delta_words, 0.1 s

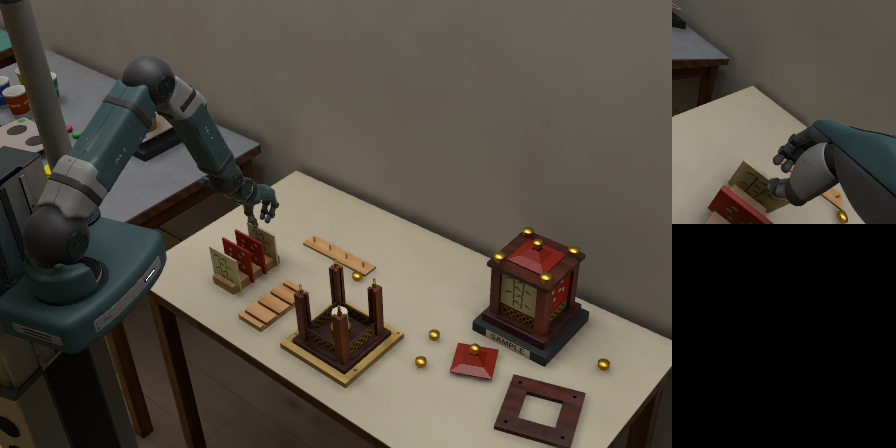R -273 1231 1729, -10 99 9, 67 -1 74, 18, tips 15 30 124, 24 63 125, 6 63 125. Base. Camera 1361, -4 59 81, 100 7 0

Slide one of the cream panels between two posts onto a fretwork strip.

R down 7 open 1t500500500i500499500m500500500 B500500500
